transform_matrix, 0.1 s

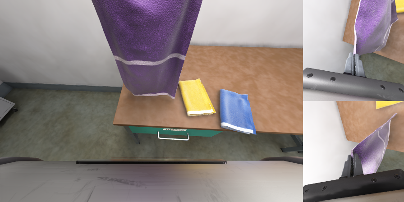R 443 -117 1313, 64 21 -74, -76 0 -65, 4. L 441 150 1308, 64 -21 -74, -75 0 -66, 2. Base. Head 0 58. Camera 109 0 1317, 53 0 -85, 0 -100 0
right matrix: 0.140 -0.756 0.640 0.443 -0.978 -0.004 0.209 -0.117 -0.155 -0.655 -0.740 1.313; gripper: 0.004
left matrix: -0.141 -0.753 0.643 0.441 -0.977 0.002 -0.213 0.150 0.159 -0.658 -0.736 1.308; gripper: 0.002
base: 0.000 0.000 0.000
head: -0.001 1.011

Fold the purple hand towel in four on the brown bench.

right matrix: 0.140 -0.755 0.640 0.443 -0.978 -0.004 0.209 -0.117 -0.155 -0.655 -0.739 1.328; gripper: 0.006
left matrix: -0.141 -0.751 0.645 0.441 -0.977 0.001 -0.213 0.150 0.159 -0.660 -0.734 1.323; gripper: 0.000
head: -0.002 1.010
